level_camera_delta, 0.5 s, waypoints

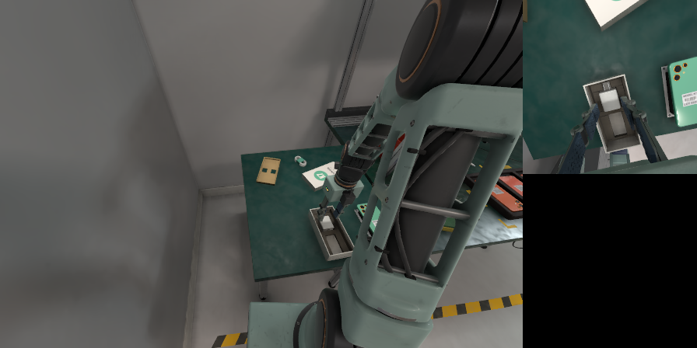R 245 609 389, 0 100 1, 98 0 18, 50. Base. Camera 690, 0 72 70, 100 0 0

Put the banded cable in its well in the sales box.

R489482597502488501500 B500500500
